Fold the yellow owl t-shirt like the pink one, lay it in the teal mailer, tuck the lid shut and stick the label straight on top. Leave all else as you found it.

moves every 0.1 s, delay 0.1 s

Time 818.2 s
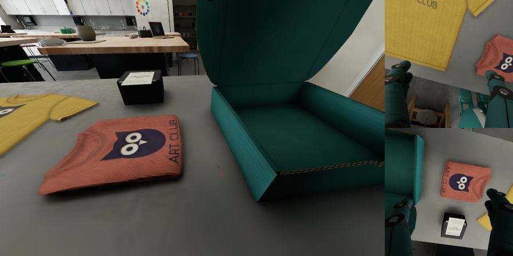C538 R488490294500600501408500462126t500425646i512574647m488574647e558443320 L407498279500600500592500538126t500575645i512426647m488426647e372456216 E477538

hold
E508500
E530499
E561497
E594495
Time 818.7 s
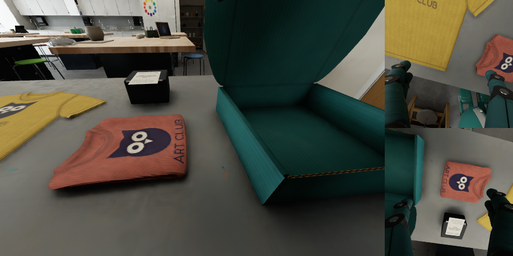C538 R493490295500600501405500468126t500425646i512574647m488574647e564443316 L411498285500600500595500532126t500575645i512426647m488426647e371456224 E481538

E621494
E639493
E646493
E641493
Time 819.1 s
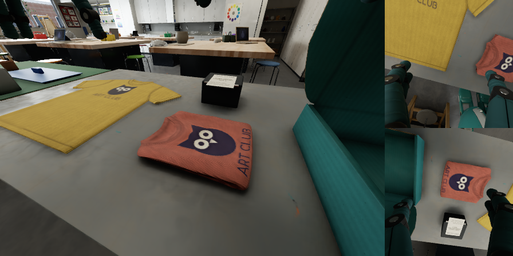C537 R527490290500600501402500519126t500425646i512574647m488574647e599443272 L451499322500600500598500481126t500575645i512426647m488426647e386457289 E511537

E624494
E597495
E562497
hold
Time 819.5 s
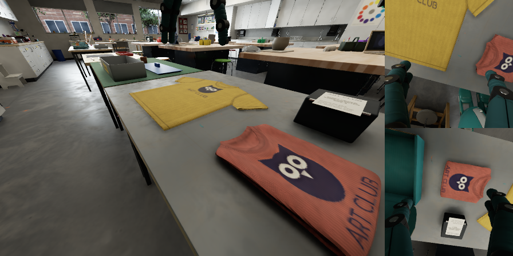C535 R554491268500600501425500566126t500425646i512574647m488574647e608444217 L504499334500600500576500435126t500575645i512426647m488426647e432457337 E541535

hold
hold
hold
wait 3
E491498
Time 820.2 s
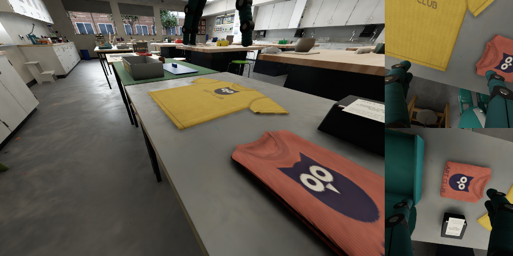C535 R557491264500600501429500571126t500425646i512574647m488574647e607444210 L512499333500600500571500429126t500575645i512426647m488426647e440457342 E545535

E471493
E443485
E412477
E384470
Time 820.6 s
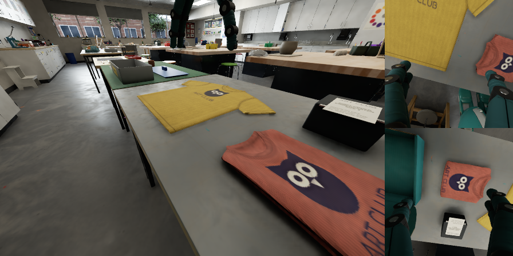C534 R553491270500600501423500563126t500425646i512574647m488574647e608445220 L501500333500600500578500437126t500575645i512426647m488426647e428458335 E539534

E361465
E346461
E340459
E342459
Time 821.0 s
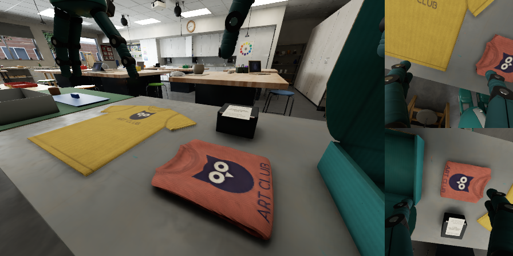C524 R517495292500600501400500504126t500425646i512574647m488574647e591448286 L437504312500600500600500496126t500575645i512426647m488426647e378462269 E502524

E352462
E370467
E396474
E427482
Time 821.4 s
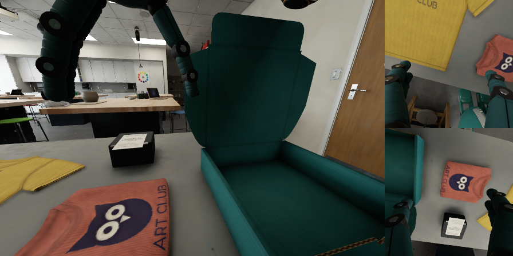C515 R475499289500600501417500445126t500425646i512574647m488574647e539452327 L399507258500600500583500556126t500575645i512426647m488426647e376465189 E466515

hold
hold
hold
hold
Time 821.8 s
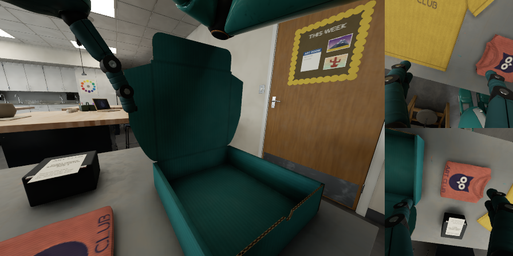C512 R464500283499600500429500430126t500425646i512574647m488574647e519453333 L395508239500600500571500570126t500575645i512426647m488426647e386466167 E455512

hold
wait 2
E503501
E518510
E545525
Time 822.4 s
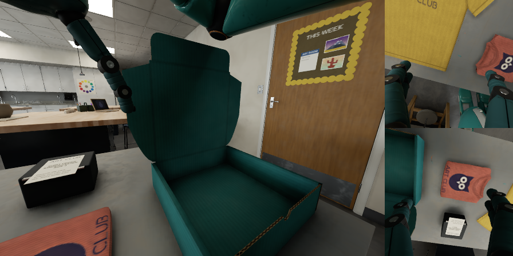C513 R465500284499600500428500431126t500425646i512574647m488574647e521453333 L395508240500600500572500569126t500575645i512426647m488426647e385466168 E456513

E577544
E608562
E632576
E648585
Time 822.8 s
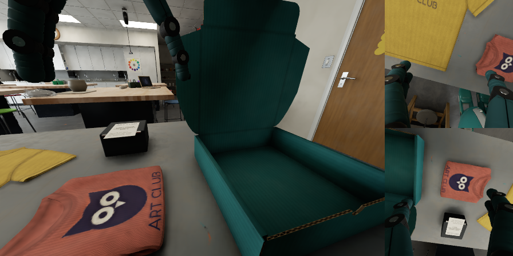C524 R485495292500600501409500458126t500425646i512574647m488574647e554449320 L405504274500600500591500542126t500575645i512426647m488426647e372462209 E475524

E655588
E652586
E637578
E614565
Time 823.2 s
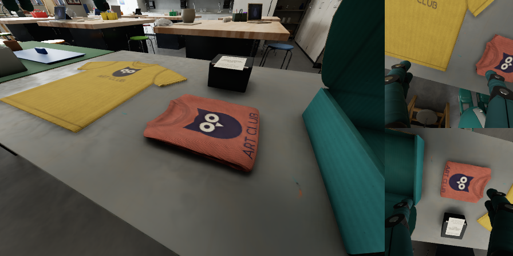C545 R529487290500600501403500523126t500425646i512574647m488574647e601440270 L454495325500600500597500477126t500575645i512426647m488426647e389453294 E513545

E584548
E550528
hold
hold
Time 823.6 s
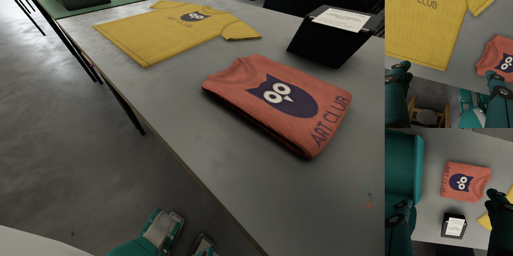C557 R548483279500600501417500555126t500425646i512574647m488574647e609436236 L490491338500600500583500445126t500575645i512426647m488426647e418449332 E533557

hold
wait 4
B500501500
B500504499
B501507498
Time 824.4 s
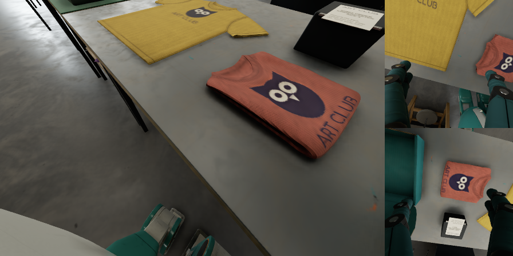C557 R549483279500600501418500557126t500425646i512574647m488574647e608436234 L492491338500600500582500443126t500575645i512426647m488426647e419449334 E534557

B501509497
B501512497
B502514497
B502517496
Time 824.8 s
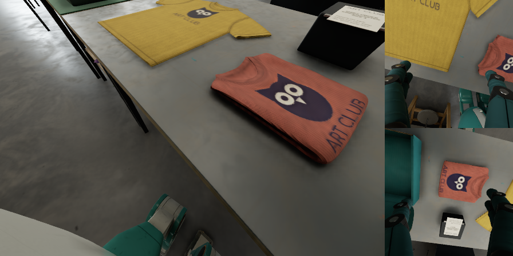C557 R549483279500600501418500557126t500425646i512574647m488574647e608436234 L492491338500600500582500443126t500575645i512426647m488426647e420449333 E534557

B502519495
B503522494
B503524494
B503526493
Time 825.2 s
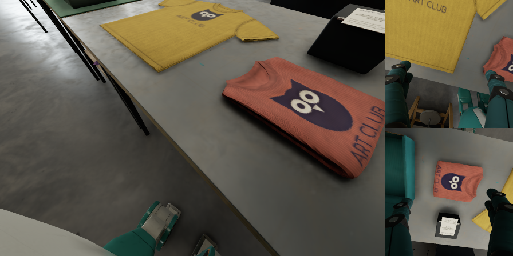C557 R549483279500600501418500557126t500425646i512574647m488574647e609436234 L492491338500600500582500443126t500575645i512426647m488426647e420449334 E534557

B503528493
B504530492
B504531492
B504533491
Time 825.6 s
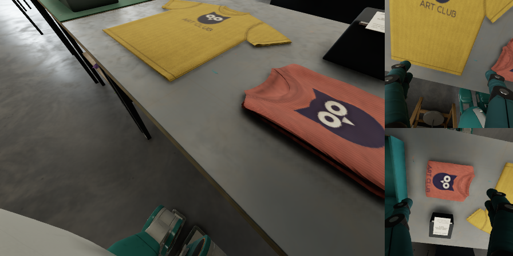C557 R549483279500600501418500557126t500425646i512574647m488574647e609436234 L492491338500600500582500443126t500575645i512426647m488426647e420449334 E534557

B504535491
B504536491
B504537490
B505537490
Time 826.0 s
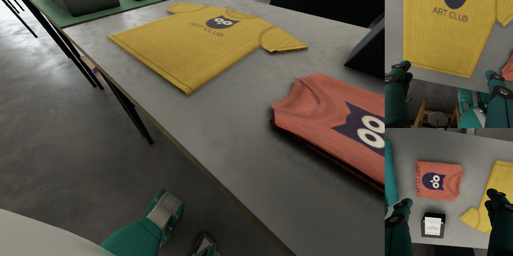C557 R549483279500600501418500557126t500425646i512574647m488574647e609436234 L492491338500600500582500443126t500575645i512426647m488426647e420449334 E534557

B505538490
B505539490
B505540490
B505540490
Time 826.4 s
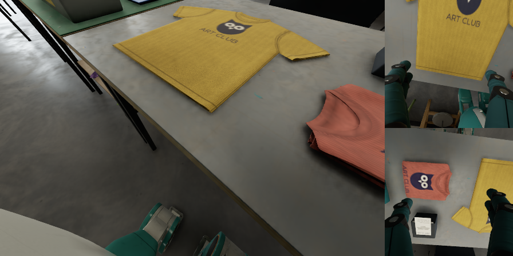C557 R549483279500600501418500557126t500425646i512574647m488574647e607436235 L492491338500600500582500443126t500575645i512426647m488426647e419449335 E534557

B504540489
B504539489
B505539490
B505539490
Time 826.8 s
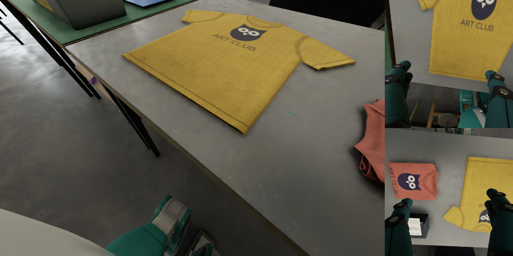C557 R549483279500600501418500557126t500425646i512574647m488574647e609436234 L492491338500600500582500443126t500575645i512426647m488426647e420449333 E534557

B505538490
B504537490
B504536491
B504535491
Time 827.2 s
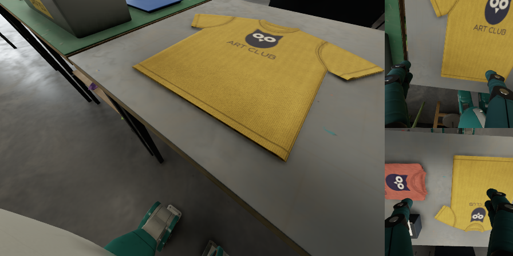C557 R549483279500600501418500557126t500425646i512574647m488574647e609436234 L492491338500600500582500443126t500575645i512426647m488426647e420449333 E534557

B504533491
B504531492
B504530492
B504528493
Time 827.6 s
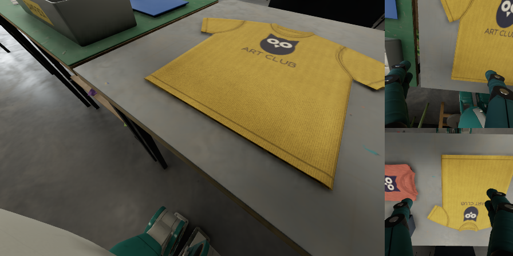C557 R549483279500600501418500557126t500425646i512574647m488574647e609436234 L492491338500600500582500443126t500575645i512426647m488426647e420449333 E534557

B503527493
B503525494
B502522494
B502519495
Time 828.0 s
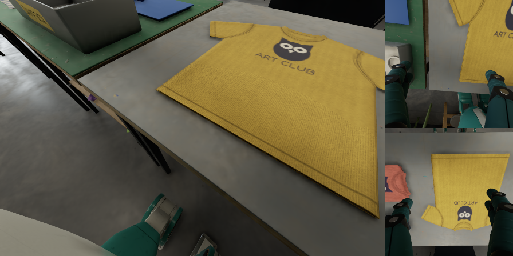C557 R549483279500600501418500557126t500425646i512574647m488574647e609436234 L492491338500600500582500443126t500575645i512426647m488426647e420449333 E534557

B502517495
B502515496
B501512497
B501510498
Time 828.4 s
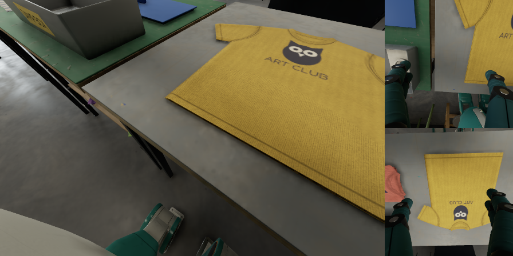C557 R549483279500600501418500557126t500425646i512574647m488574647e609436234 L492491338500600500582500443126t500575645i512426647m488426647e420449333 E534557

B501507498
B501504499
hold
hold
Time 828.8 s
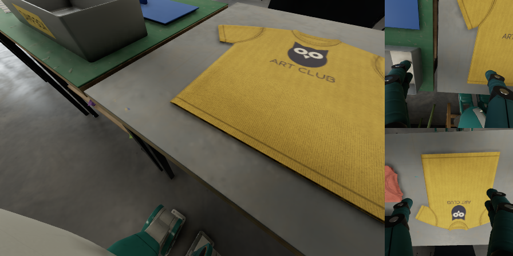C557 R549483279500600501418500557126t500425646i512574647m488574647e609436234 L492491338500600500582500443126t500575645i512426647m488426647e420449333 E534557

hold
hold
hold
E498499
E481488
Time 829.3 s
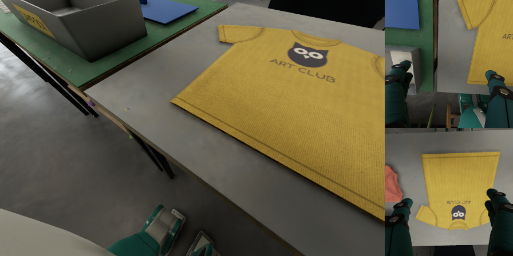C557 R549483279500600501418500557126t500425646i512574647m488574647e609436234 L492491338500600500582500443126t500575645i512426647m488426647e420449333 E534557

E451469
E419448
E397434
E394432
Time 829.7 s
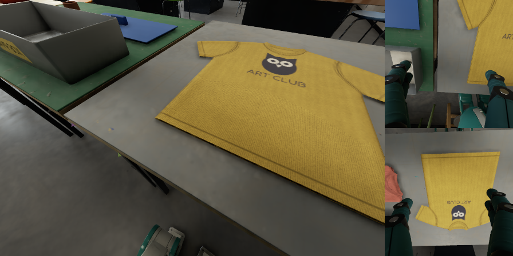C551 R541485284500600501409500542126t500425646i512574647m488574647e607438250 L475493334500600500591500458126t500575645i512426647m488426647e404451317 E525551

E412442
E444463
hold
hold
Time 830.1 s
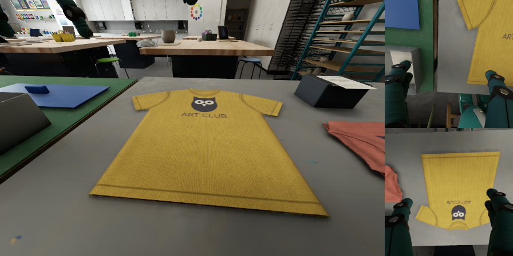C536 R517490293500600501400500504126t500425646i512574647m488574647e591444287 L437499313500600500600500496126t500575645i512426647m488426647e378457270 E502536

hold
hold
hold
hold
R502503499500497500500t500504500i500496500m500496500 L502502498500497500500t500496500i500504500m500504500
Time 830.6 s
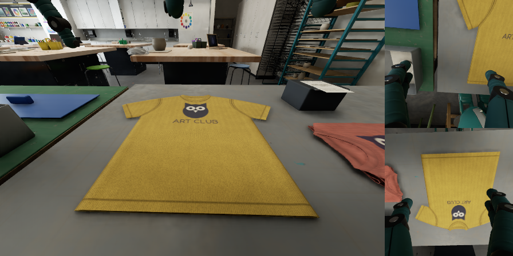C535 R514491293500600501400500500126t500425646i512574647m488574647e589444290 L434499310500600500600500500126t500575645i512426647m488426647e377457266 E500535

R504506497500493500500t500512500i500488500m500488500 L504504495500493500500t500488500i500512500m500512500
R506508496500489500500 L507507492500489500500t500488500i500512500m500512500
R507510495500487500500t500510499i500490499m500490499 L509509490500487500500t500490500i500511500m500511500
R508512495500486500500t500507499i500490499m500490499 L510509489500486500500t500493500i500511500m500511500
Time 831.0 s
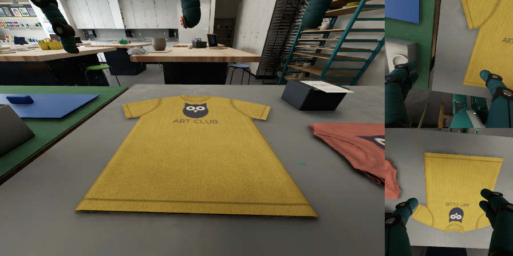C535 R516494292500600501401500488109t500436646i512562647m488562647e590446290 L436501308500600500599500512109t500564646i512438647m488438647e377458266 E500535

R508513494500485500500t500506500i500489500m500489500 L510509489500485500500t500494500i500511500m500511500
R508512494500485500500t500506500i500488500m500488500 L510509489500485500500t500494500i500511500m500511500
R508512494500486500500t500506500i500487500m500487500 L510509490500486500500t500494500i500511500m500511500
R508512494500486500500t500507500i500488500m500488500 L510509490500486500500t500493500i500511500m500511500
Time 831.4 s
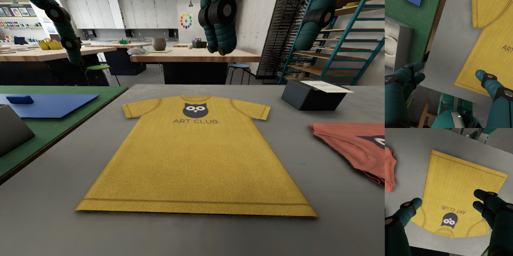C535 R520499290500600501406500467089t500444646i512550647m488550647e594450289 L441505303500600501594500534089t500556646i512450647m488450647e377459266 E500535

R508512495500485500500t500508500i500488500m500488500 L510510489499486500500t500492500i500511500m500511500
R509512495500485500500t500509500i500488500m500488500 L509509489499485500500t500491500i500512500m500512500
R509512494499486500500t500509500i500488500m500488500 L509509490500485500500t500491500i500512500m500512500
R508512494500485500500t500509500i500495500m500495500 L510509489500486500500t500491500i500510500m500510500
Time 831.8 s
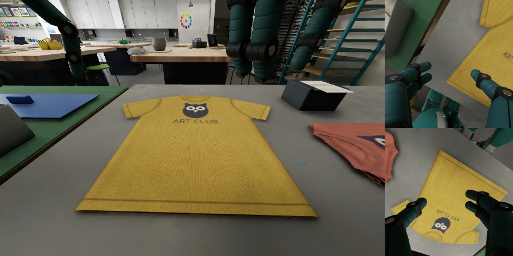C535 R524505287500600500417500444062t500454645i512534647m488534647e599455287 L445510298500600500583500556063t500545646i512465647m488465647e378462268 E500535

R508512495500485500500t500509500i500495500m500495500 L510509489500486499500t500492500i500505500m500505500
R508512495500486500500t500512500i500497500m500497500 L509509489500485499500t500489500i500504500m500504500
R508512494500486500500t500508500i500499500m500499500 L509510489500485500500t500489500
R508512494500485500500t500507499i500493499m500493499 L510510490500486500500t500494498i500507498m500507498
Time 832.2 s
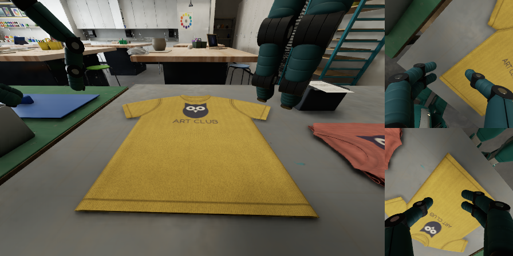C535 R527510285500600501429500429047t500465646i512529647m488529647e602457285 L449514294500600500570500571048t500536646i512471647m488471647e379463269 E500535

R508512495500485500500t500503500i500499500m500499500 L510509490500486500500t500497500i500501500m500501500
R508511495500486500500t500506499i500495499m500495499 L510509490500485500500t500498500
R509512494500486500500t500514497i500491498m500491498 L510509489500485500500
R509512494500486500500t500501500i500502500m500502500 L509509489499486500500
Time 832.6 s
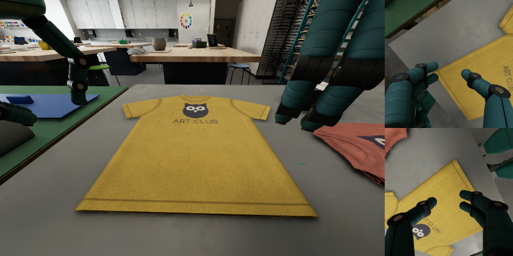C535 R531515283500600501447500415037t500471645i512526646m488526646e605461283 L453518289500600500553500585040t500530646i512473647m488473647e381466271 E500535

R508512494500485500500i500504501m500504501 L510509489500486500500i500499500m500499500e506504506
R507512494500485500500 L510509489500485500500
R508512495500486500500t500497501 L510509489500485500500
R509512495500486500500 L510510489500486500500
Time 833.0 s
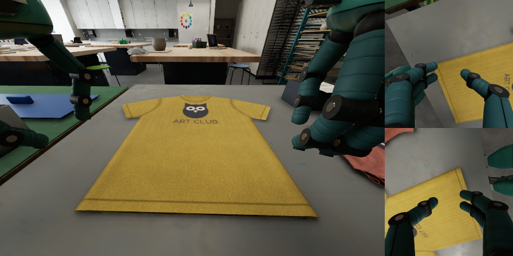C535 R534520280500600501467500406038t500472645i512527646m488527646e609464281 L458522284500600500533500594040t500529646i512472647m488472647e384469274 E500535

R508512494500485500500e508502494 L509509490500486500500
R508512494500485500500 L509509490500485500500
R508511495500486500500 L509509489499486500500
R507509496500489500500 L508507491500489500500
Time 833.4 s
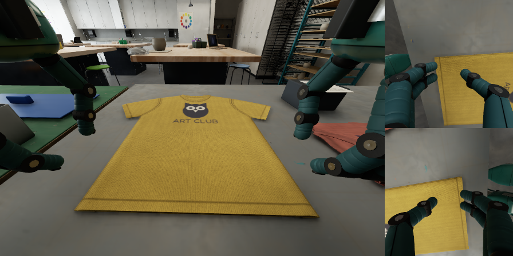C535 R538525278500600501489500401040t500471646i512528647m488528647e613465278 L462526280500600500511500599040t500529646i512472647m488472647e387473277 E500535

R505506497500492500500 L506505494500492500500
R502503498500496500500 L503503497500495500500
hold
hold
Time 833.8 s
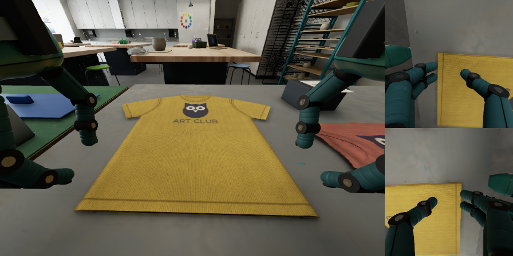C535 R539528277500600500499500400040t500471646i512528647m488528647e615466276 L464528277500600500501500600040t500529646i512472647m488472647e390476278 E500535

hold
R499503500 L500502500
R499506499 L500506500
R499510498 L500510499
R498512498 L501512499
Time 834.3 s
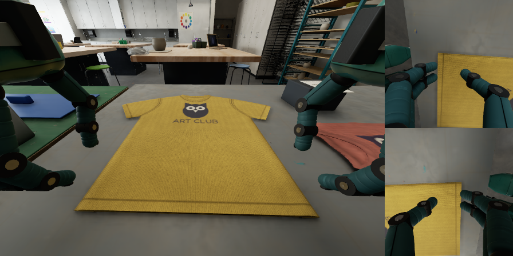C535 R539529276500600500498500400040t500471646i512528647m488528647e614467276 L464529277500600500501500600040t500529646i512472647m488472647e390477278 E500535

R498513498 L501513499
R498514499 L501513500
R498514499 L500513500
R499513499 L500514499
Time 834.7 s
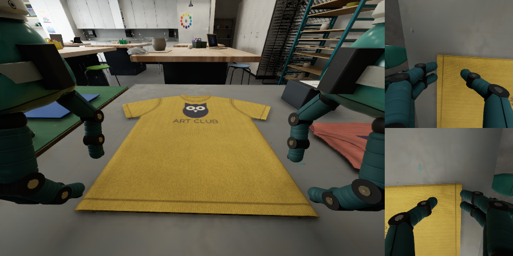C535 R538536276500600500498500400040t500471646i512528647m488528647e613473277 L464535277500600500501500600040t500529646i512472647m488472647e390481277 E500535

R499513499 L501514499
R500514499 L501514499
R500514500 L500513500
R500513500 L499513501
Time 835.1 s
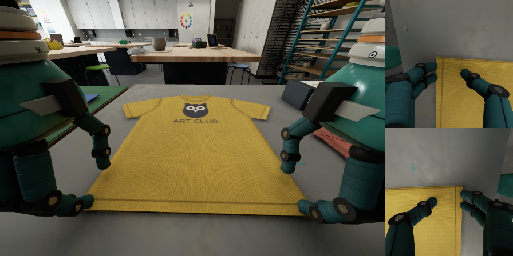C535 R538541275500600500498500400040t500471646i512528647m488528647e613476276 L464541277500600500501500600040t500529646i512472647m488472647e390484276 E500535

R500510499 L500511500
R500507500 L500507500
R500505500 L500503500
hold
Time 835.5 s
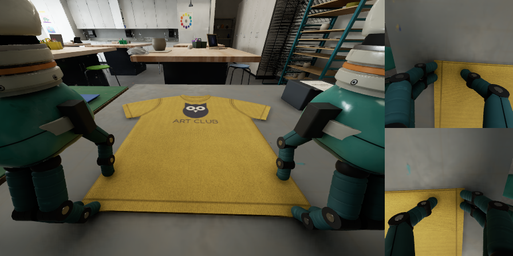C535 R538545276500600501498500400040t500471645i512528646m488528646e613478276 L464545277500600500501500600040t500529646i512472647m488472647e390487276 E500535

hold
R500504500t500505500i500496500m500496500 Lt500494500i500505500m500505500
hold
hold
Rt500505500i500496500m500496500 Lt500494500i500505500m500504500
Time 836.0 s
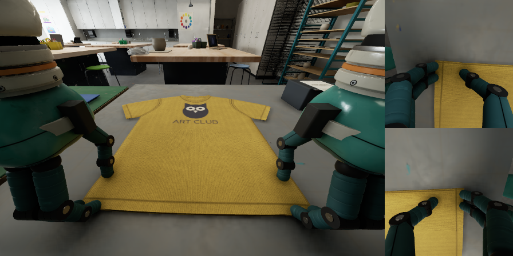C535 R538545275499600501498501400035t500473645i512526646m488526646e613478276 L464545277500600500501500600034t500526646i512475646m488475646e390487276 E500535

Ri500496501m500496501 Lt500495500i500504500m500504500
Rt500504500 Lt500495500i500504500m500504500
R501503500t500504501i500496501m500497501 Lt500495500i500504501m500504501
Rt500504500i500496500m500496500 Lt500495500i500504501m500504501
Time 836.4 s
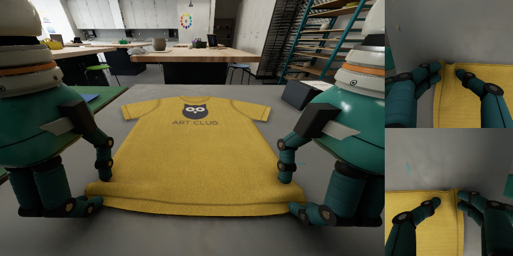C535 R538544275499600500498500400026t500478645i512521646m488521646e613478276 L464545277500600500501500600023t500520646i512480646m488480646e390487276 E500535

R501504501500500499500t500505500i500495500m500496500 Lt500495500i500504500m500504500
Rt500505500i500495500m500496500 Lt500495500i500505500m500505500
Rt500505500m500496500 Lt500495500i500505500m500505500
Rt500504500i500496500 Lt500495500i500505500
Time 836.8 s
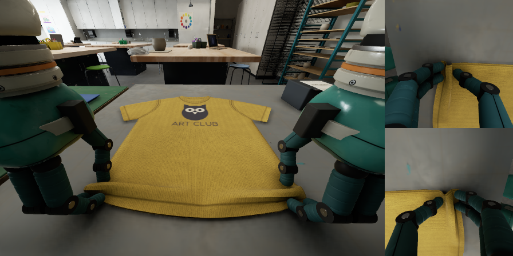C535 R538544275500600501499501400018t500482645i512517646m488518646e613478276 L464545277500600500501500600014t500515646i512485646m488484646e390487276 E500535

Rt500504501i500496501m500497501 Lt500495500i500505500m500504500
Rt500504501m500497501 Lt500495500i500505500m500504500
Rt500504501i500496501m500497501 Lt500495500i500505500m500504500
Rt500505500i500495500m500496500 Lt500495500i500505500m500504500
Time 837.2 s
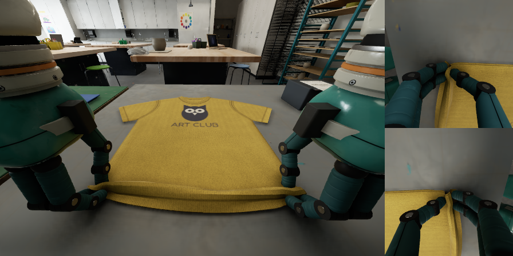C535 R538544276500600501499501400009t500487646i512512647m488514646e612478276 L464545277500600500501500600004t500510646i512490647m488489646e390487276 E500535

R500504500499500500500t500506500i500495500m500495500 L500503500t500499500i500505500m500505500
Rt500506500i500495500m500495500 Li500506499m500505500
Rt500500499i500495500 Lt500500499i500502499m500506500
Ri500494500m500495500 Lm500506499
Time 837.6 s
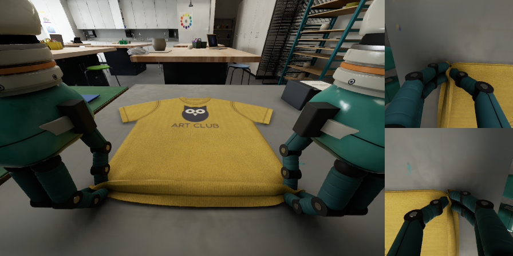C535 R538544276500600500499500400000t500492646i512509647m488510647e612478276 L464545277500600500501500600001t500510646i512492647m488491647e390487276 E500535

Rt500499499i500499499m500494499 Lt500492496i500506497m500505497
Rm500495500 Lt500481491i500515494m500512494
Rt500501500m500495500 Lt500472484i500522489m500519489
R501504501i500499500m500499500 Lt500471483i500523488m500521489
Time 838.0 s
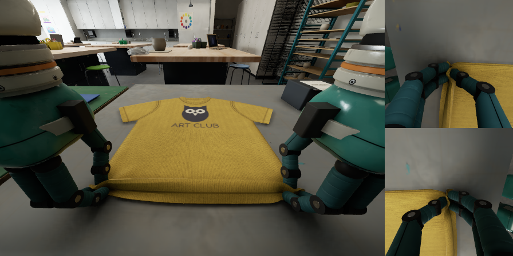C535 R538544275500600500499500400000t500489645i512507646m488506647e612478276 L464545277500600500501500600000t500509645i512493647m488493646e390487276 E500535

Rt500509496i500492497m500494497
Rt500519490i500484493m500487493
Rt500528483i500478488m500479488
Rt500527484i500479489m500480489
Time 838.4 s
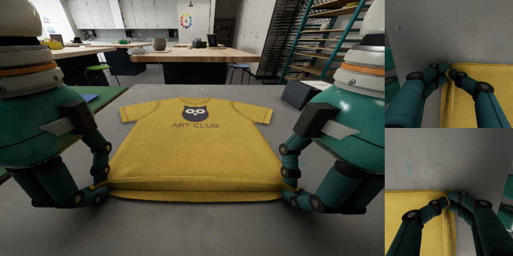C535 R538545276500600500499500400000t500491645i512505646m488504646e613478276 L464545277500600500501500600000t500508645i512494646m488493646e390487276 E500535

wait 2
R501500500 L499499500
R501496501 L499494501e498493501
R501489502 L499487502e499488502
R501481503 L499481502e499486503
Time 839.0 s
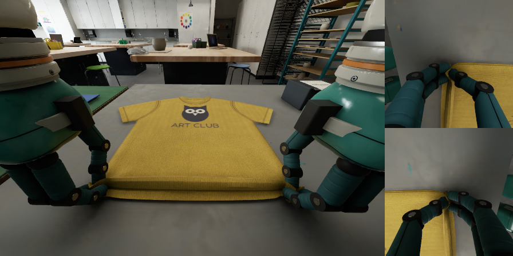C535 R538543276500600500499500400000t500491645i512505646m488504645e613478276 L464543277500600500501500600000t500507645i512494646m488493646e390486276 E500535

R501478503 L499478502499500500500e499486504
R501478504499500500500 L499478503498500500500e499486504
R500478505498500500500 L500478505
R500479506498500500500 L500478505498500500500
